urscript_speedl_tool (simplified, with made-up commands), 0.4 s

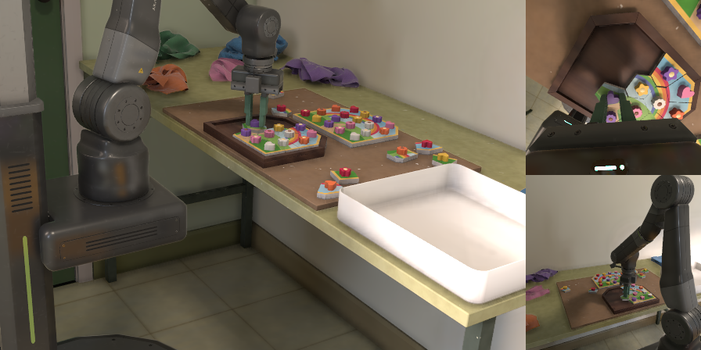R 8 572 1719, 0 100 0, 97 0 -25, 21. Base. Camera 632, 2 38 92, 100 -4 0

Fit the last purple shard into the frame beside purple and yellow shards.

speedl(in_tool([-0.004, 0.003, 0.014, -0.02, -0.01, 0.00]), a=5)
rq_move(182)
set_base([0.000, 0.000, 0.000])
